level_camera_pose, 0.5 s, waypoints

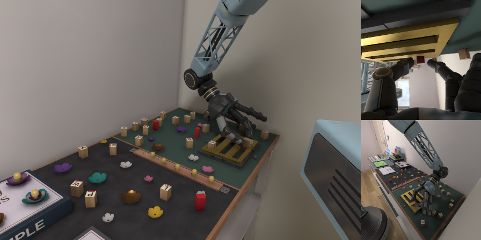R 246 352 754, 61 63 -48, 68 -11 72, 33, tips 0 -29 175, 30 123 159, 0 27 178, -30 122 159. Base. Camera 394, 2 37 93, 100 -6 0
R562588438561563452568489572033t500500500i500500500m500500500r500500500 B500500500

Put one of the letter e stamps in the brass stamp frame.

R564585437529595485571489569033i500502498r500502498
